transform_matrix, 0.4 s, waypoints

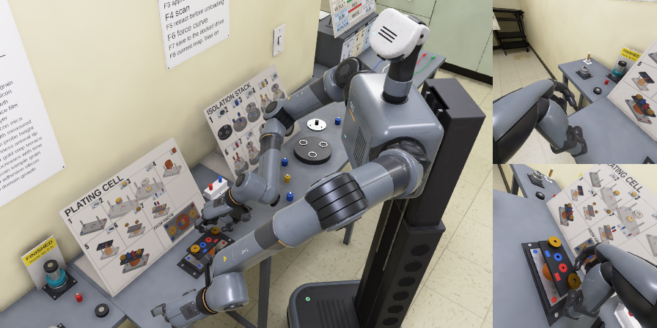R 528 21 64, 1 -1 -100, 99 -15 1, 22, tips 17 20 108, 26 73 109, 6 44 70, -13 41 62. L 636 309 130, 24 -60 -77, -86 -49 12, 23, tips 17 -19 108, 26 -73 109, 6 -44 75, -13 -41 67. Base. Camera 505 948 1167, -6 -74 -67, -100 8 0
right matrix: 0.151 0.988 0.008 0.528 0.988 -0.151 -0.009 0.021 -0.008 0.009 -1.000 0.064; gripper: 0.022; thumb: 0.017 0.020 0.108; index: 0.026 0.073 0.109; middle: 0.006 0.044 0.070; ring: -0.013 0.041 0.062
left matrix: 0.449 -0.861 0.237 0.636 -0.633 -0.494 -0.596 0.309 0.630 0.117 -0.767 0.130; gripper: 0.023; thumb: 0.017 -0.019 0.108; index: 0.026 -0.073 0.109; middle: 0.006 -0.044 0.075; ring: -0.013 -0.041 0.067
base: 0.000 0.000 0.000

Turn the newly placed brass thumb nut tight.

right matrix: -0.566 0.825 0.001 0.530 0.825 0.566 0.002 0.023 0.001 0.002 -1.000 0.064; index: 0.027 0.073 0.109; middle: 0.006 0.043 0.075; ring: -0.013 0.041 0.066
left matrix: 0.450 -0.861 0.237 0.637 -0.633 -0.495 -0.595 0.309 0.630 0.117 -0.768 0.129; gripper: 0.024; thumb: 0.018 -0.019 0.108; index: 0.027 -0.073 0.109; middle: 0.006 -0.044 0.074
